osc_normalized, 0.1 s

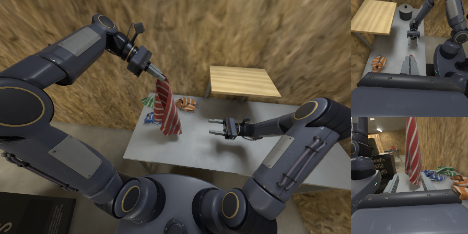R 419 -131 200, -1 100 0, 100 1 0, 59. L 447 122 458, 1 -77 -64, -100 -1 -1, 2. Base. Head 8 52. Camera 47 10 728, 61 9 -79, 14 -99 0

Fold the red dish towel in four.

[0.000, 0.000, 0.000, 0.000, 0.000, 0.000, -0.08, 0.000, 0.000, 0.000, 0.000, 0.000, 0.000, 1.00, 0.000, 0.000, 0.000, 0.000, 0.000]
